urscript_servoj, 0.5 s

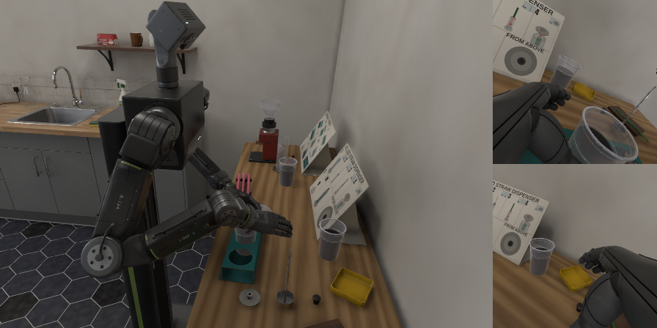R joints -20 37 6 139 47 -60 26, 383 -193 246, 10 46 -88, 98 11 17, 81, tips 13 -21 98, 18 100 99, 4 100 100, -11 100 96, -24 97 79. L joints -32 35 -30 118 4 2 83, 287 49 133, 16 -93 -34, -99 -17 -1, 81, tips 13 19 98, 17 -98 99, 3 -99 100, -11 -99 97, -23 -95 81. Torso joints 928. Base. Camera 386 -924 808, -9 90 -43, 99 11 2
servoj([-0.3555, 0.6415, 0.1122, 2.4306, 0.8201, -1.0488, 0.4458]) # right
rq_move(0) # right
set_thumb([0.013, -0.021, 0.098]) # right
set_index([0.018, 0.100, 0.099]) # right
set_middle([0.004, 0.100, 0.100]) # right
set_ring([-0.011, 0.100, 0.096]) # right
set_little([-0.024, 0.097, 0.079]) # right
servoj([-0.5542, 0.6095, -0.5235, 2.0565, 0.0697, 0.0322, 1.4470]) # left
rq_move(0) # left
set_thumb([0.013, 0.019, 0.098]) # left
set_index([0.017, -0.098, 0.099]) # left
set_middle([0.003, -0.099, 0.100]) # left
set_ring([-0.011, -0.099, 0.097]) # left
set_little([-0.023, -0.095, 0.081]) # left
set_torso([0.928])
set_base([0.000, 0.000, 0.0000])

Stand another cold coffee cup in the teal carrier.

servoj([-0.1592, 0.2707, -0.0683, 2.2624, 0.4944, -0.9761, 0.6938]) # right
set_little([-0.024, 0.098, 0.078]) # right
servoj([-0.5676, 0.6323, -0.5081, 2.0737, 0.0807, 0.0401, 1.4543]) # left
set_thumb([0.012, 0.020, 0.098]) # left
set_middle([0.003, -0.098, 0.100]) # left
set_ring([-0.011, -0.098, 0.098]) # left
set_little([-0.024, -0.096, 0.080]) # left
set_base([0.000, 0.000, 0.0001])
